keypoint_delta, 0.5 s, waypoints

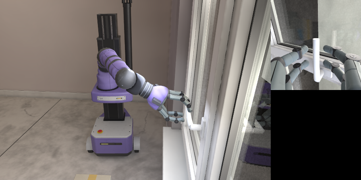R 175 377 641, 86 50 -12, 50 -87 -7, 31, tips 18 -23 147, 18 24 147, -18 24 147, -18 -23 147. Camera 1204, -1 40 91, 100 2 0

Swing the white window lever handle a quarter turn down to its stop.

R508503500508485497489519499t500510500i500489500m500491500r500511500
